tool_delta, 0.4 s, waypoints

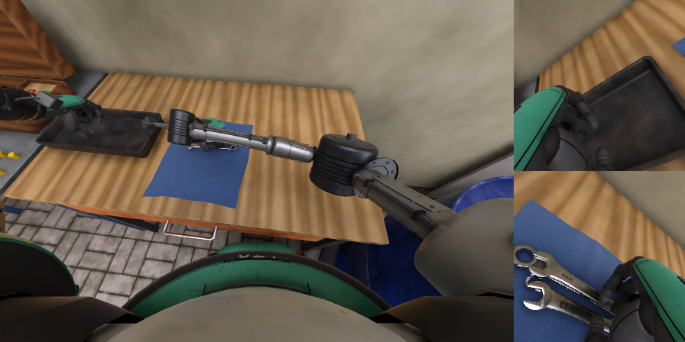R -155 470 365, 1 100 1, 19 -1 98, 7, tips 18 31 106, 18 63 108, 7 43 72, -10 41 62, -21 39 57. L -469 384 353, 0 100 0, 0 0 -100, 11, tips 17 -28 107, 18 -66 108, 7 -43 74, -10 -41 66, -22 -39 59. Base. Head 0 54. Camera 1284, 0 88 48, 100 0 0

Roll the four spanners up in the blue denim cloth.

R499500495500500500499t500500500i500499500m500500502r500500504l500500502 L500500500500500500499t500501500i500501500m500500500r500500500l500500500 B500500500
